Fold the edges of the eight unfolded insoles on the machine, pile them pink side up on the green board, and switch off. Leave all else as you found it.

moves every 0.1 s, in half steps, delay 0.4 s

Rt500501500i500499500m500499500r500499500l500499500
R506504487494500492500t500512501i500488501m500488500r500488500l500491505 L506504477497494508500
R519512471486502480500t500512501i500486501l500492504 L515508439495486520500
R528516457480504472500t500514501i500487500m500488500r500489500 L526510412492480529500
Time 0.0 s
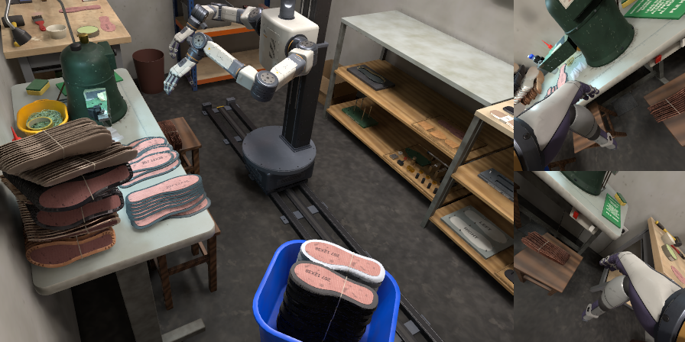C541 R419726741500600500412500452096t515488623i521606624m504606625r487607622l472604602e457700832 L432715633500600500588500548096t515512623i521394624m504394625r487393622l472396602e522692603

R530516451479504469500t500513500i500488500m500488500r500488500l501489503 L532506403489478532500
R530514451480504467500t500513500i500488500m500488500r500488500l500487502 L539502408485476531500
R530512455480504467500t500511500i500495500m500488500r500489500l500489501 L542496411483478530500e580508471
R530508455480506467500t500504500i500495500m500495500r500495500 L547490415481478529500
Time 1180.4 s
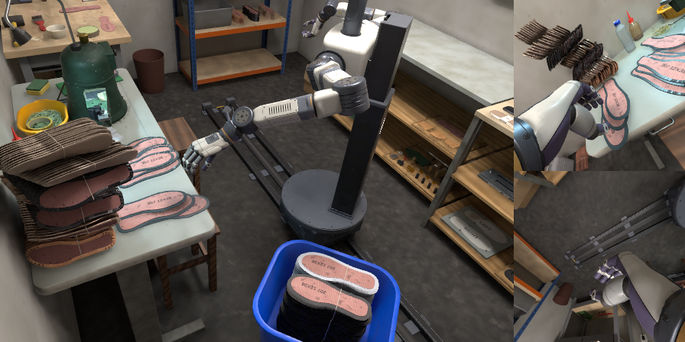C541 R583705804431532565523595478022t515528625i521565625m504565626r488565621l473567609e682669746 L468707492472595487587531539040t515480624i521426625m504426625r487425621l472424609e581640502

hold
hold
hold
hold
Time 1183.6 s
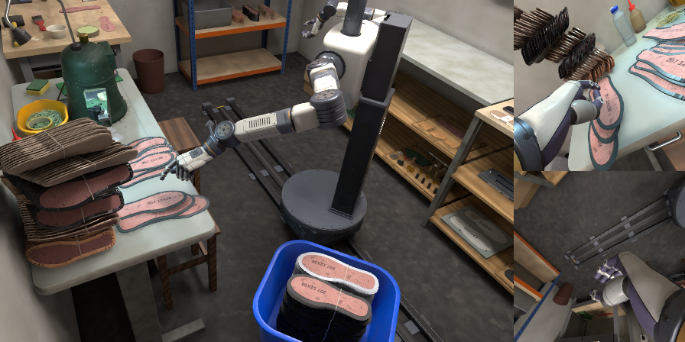C541 R583705804431532565523595478022t515528625i521565625m504565626r488565621l473567609e682669746 L454723490473595486585530543000t532422595i529390621m505460564r490462559l478463555e564652499

L496528494
L498512499
hold
hold
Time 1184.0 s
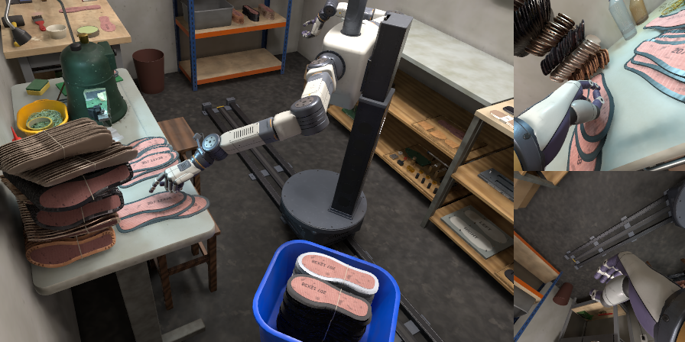C541 R583705804431532565523595478022t515528625i521565625m504565626r488565621l473567609e682669746 L445736488473595486583531546000t532422595i529390621m505460564r490462559l478463554e551659501

hold
hold
hold
hold
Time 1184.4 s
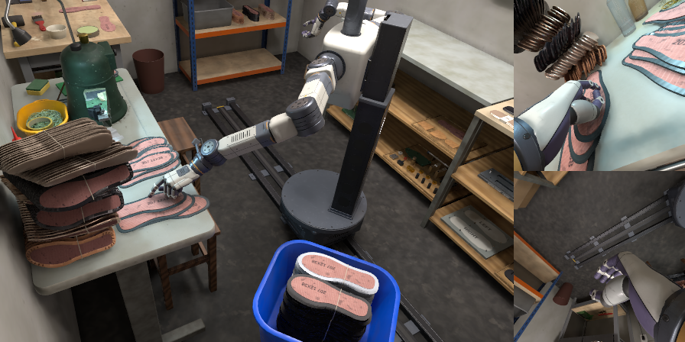C541 R583705804431532565523595478022t515528625i521565625m504565626r488565621l473567609e682669746 L444739488472595485583531546000t532422595i529390621m505460564r490462559l478463554e551660501

L500502500
L501504498
L500508500
L500508500
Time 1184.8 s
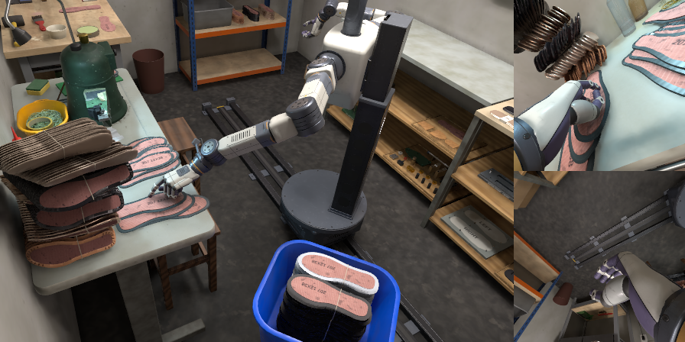C541 R583705804431532565523595478022t515528625i521565625m504565626r488565621l473567609e682669746 L444739488472595485583531546000t532422595i529390621m505460564r490462559l478463554e551660501

L500508500
L500506500
L500508500
L500510500i499501501
